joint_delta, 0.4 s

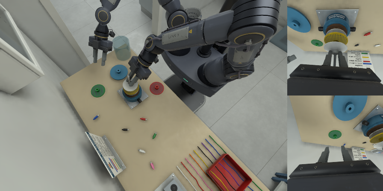R joints 35 20 23 106 6 22 -55, 540 -280 152, 57 30 -77, -47 88 0, 40. L joints -37 41 11 106 -81 44 98, 481 -76 148, 64 -6 -77, 10 99 0, 21. Torso joints 515. Base. Camera 619 238 746, -22 -33 -92, -79 62 -3

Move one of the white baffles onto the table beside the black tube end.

L507425549436636577334479
